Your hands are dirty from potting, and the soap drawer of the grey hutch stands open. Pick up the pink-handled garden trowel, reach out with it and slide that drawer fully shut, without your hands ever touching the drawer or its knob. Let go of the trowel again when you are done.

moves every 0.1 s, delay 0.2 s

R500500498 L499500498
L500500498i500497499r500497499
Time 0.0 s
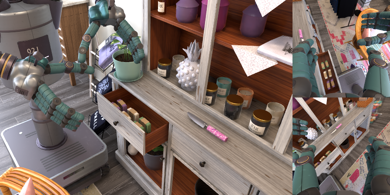C535 R443633451587549508492531405202t500381732i537616735m500616735r463616735e334486451 L466620500513571431405488470202t500620732i537383734m500383734r463383734e457454596

Li500483493r500483493
Li500472487r500472487
Li500463478r500463478
Li500474482r500474482
Li500481485r500481485
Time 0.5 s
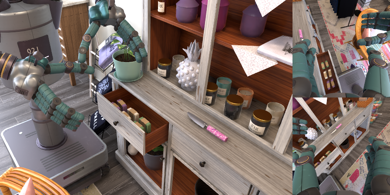C535 R443633451587549508492531405202t500381732i537616735m500616735r463616735e334486451 L466620500513571431405488470202t500620732i537367728m500383734r463367728e457454596

hold
hold
Lt500499500m500501500
L501502498501501499500t500494500m500506500
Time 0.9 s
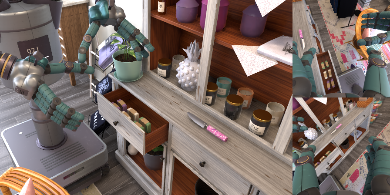C535 R443633451587549508492531405202t500381732i537616735m500616735r463616735e334486451 L466620500513571431405488470202t500620732i537337708m500383734r463337708e457454596

L503505497502503497500t500489500m500512500
L507509496502506493500t500489500m500512500
L511512496503508491500t500491500m500511500
R500501499 L514515496505510489500t500493500m500511500
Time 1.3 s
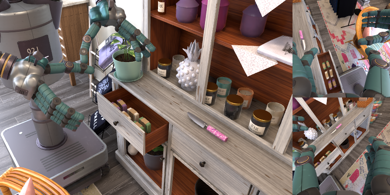C535 R443633451587549508492530405202t500381732i537616735m500616735r463616735e334486451 L467621500513572431404491473190t500611732i537336707m500393735r463336707e457454596

L517517495506511487500t500494500m500511500
L517518495506512486500t500494499m500511499
L518518495506511486500t500493499m500511500
L518517496506511486500t500492499m500512500
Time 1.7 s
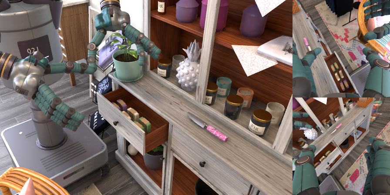C535 R443633451587549508492530405202t500381732i537616735m500616735r463616735e334486451 L473628499515573433401509489167t500602733i537336707m500407735r463336707e460458589

L518516495506511486500t500491500m500513500
L517516495507512486500t500491500m500512500
L518516496507512487500t500491500m500512500
L519515496507512487500t500491500m500512500
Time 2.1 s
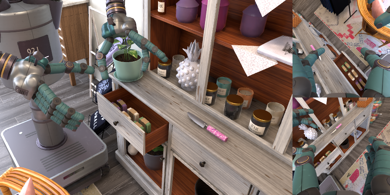C535 R443633451587549508492530405202t500381732i537616735m500616735r463616735e334486451 L481635498517575436405529508142t500593732i537336707m500422734r463336707e461462580

L518515497507512487500t500490500m500512500
L518514496507511487500t500490500m500512500e497509476
L518515496507511487500t500489500m500512500e496510475
L519514495507512487500t500489500m500512500e497511477
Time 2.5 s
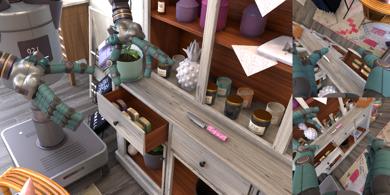C535 R443633451587549508492530405202t500381732i537616735m500616735r463616735e334486451 L489642497519577439415544529117t500582732i537336707m500437734r463336707e462466572

L520514496507512487500t500490500m500512494
L519514497507512487500t500490500m500512487
L519513496507513487500t500488500m500512480
L519513496508513488500t500488500m500504490
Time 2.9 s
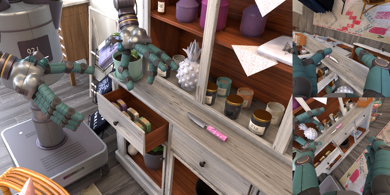C535 R443633451587549508492530405202t500381732i537616735m500616735r463616735e334486451 L497648496521579442432555549089t500570732i537336707m500453731r463336707e460470562

L520513497508512488500t500488500m500503490
L520512496508512488500t500488497m500502494
L520512497508513488500t500488490
L520511496508513488500t500488484
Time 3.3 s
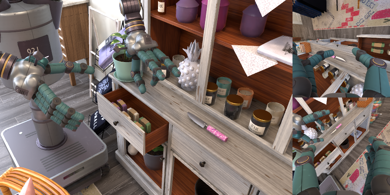C535 R443633451587549508492530405202t500381732i537616735m500616735r463616735e334486451 L505654495524581446453558566066t500557732i537336707m500462714r463336707e459475554

L520512497508513489500t500489481
L521511496507513489500t500491492i500501501m500503499r500501501e496516480
L521511495507513489500t500495504i500507506m500510496r500507506e496517480
L521511495508513489500t500503503i500499500m500499500r500499500
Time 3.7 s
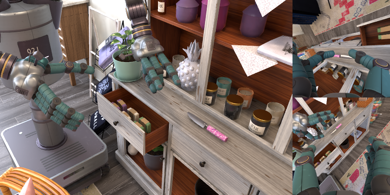C535 R443633451587549508492530405202t500381732i537616735m500616735r463616735e334486451 L514659494525582449478556580048t500540714i537336707m500464710r463336707e458480547

L523510496508513489500t500501493
L523510496508513489500t500501492
L523510495508514489500t500500494m500498501
L523509493508514490500
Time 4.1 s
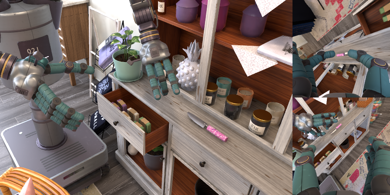C535 R443633451587549508492530405202t500381732i537616735m500616735r463616735e334486451 L523663493527584453504548587045t500539711i537336707m500465710r463336707e457486540

L523509493509514490500
L525509493509513490500
L525509492508514490500e501521487
L526509491508514491500e503521490
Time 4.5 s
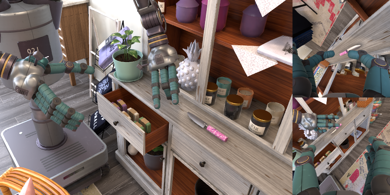C535 R443633451587549508492530405202t500381732i537616735m500616735r463616735e334486451 L533667491529586457530535589047t500539708i537336707m500464710r463336707e457493535

L526509490508514491500e506522492
L528510489508514492500e508523494
R500500498 L529510488508515492500
L530511485508515492500
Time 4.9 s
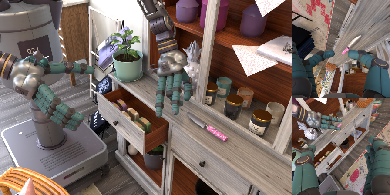C535 R443633451587549508492530405202t500381732i537616735m500616735r463616735e334486451 L544671488530587461552520583047t500539708i537336707m500464710r463336707e458501531

L531510482508515492500
L531510481507513493500
L528509481506511494500
L520507484504508496500
